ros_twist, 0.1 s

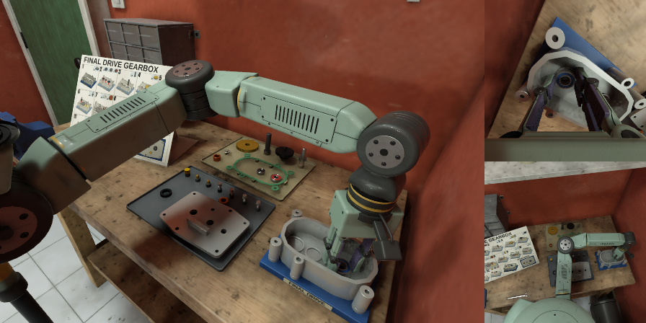R 711 -217 46, 0 0 -100, -89 46 0, 34. Base. Camera 410 -372 432, 40 74 -54, 89 -46 4

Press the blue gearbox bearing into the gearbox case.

twist: {linear: {x: 0.008, y: 0.008, z: -0.009}, angular: {x: -0.01, y: -0.02, z: 0.02}}
gripper: {position: 0.026}
cmd_vel: {linear: {x: 0.000, y: 0.000}, angular: {z: 0.00}}
